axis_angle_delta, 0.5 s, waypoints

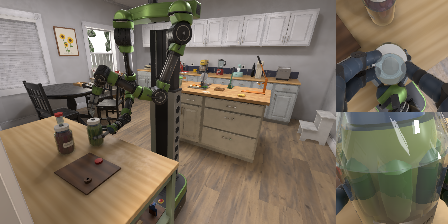R 450 -184 929, 86 -48 -17, -49 -87 0, 81, tips 0 -46 145, 12 50 146, -12 52 146. L 438 -183 1116, 31 -25 -92, -64 -77 -1, 24, tips 0 21 144, 12 -20 147, -12 -21 146. Base. Camera 998 704 1438, -80 -49 -35, -52 85 1

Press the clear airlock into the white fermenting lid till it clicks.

right position: -0.1 0.0 0.0; rotation: -0.58 -0.78 -0.24 0.2; gripper: 6.6; thumb: 0.0 3.4 -0.6; index: 0.0 -2.6 -0.2; middle: 0.0 -2.8 -0.2
left position: 0.1 0.1 -3.4; rotation: 1.00 0.04 0.07 0.9; gripper: 1.0; thumb: 0.0 -2.7 -1.2; index: 0.0 2.5 -1.0; middle: 0.0 2.3 -0.9
base: 0.0 0.0 0.0
